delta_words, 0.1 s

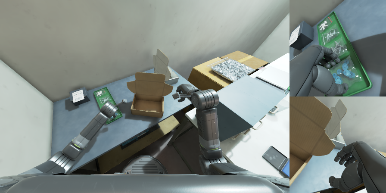R 210 454 382, -6 97 25, 6 -25 97, 38, tips 15 20 124, 21 73 125, 4 74 125, -13 74 122, -27 76 109. L -242 635 371, 0 100 0, 60 0 -80, 55, tips 15 -12 125, 21 -81 126, 4 -82 125, -13 -82 121, -27 -84 109. Base. Head 0 50. Camera 664, 0 77 64, 100 0 0

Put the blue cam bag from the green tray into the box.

R right 0 open 1t500500500i500500500m500500499r500500500l500500500 L down 7 tipaway 0 open 1t500500500i500501500m500500500r500501500l500500500 B500500500
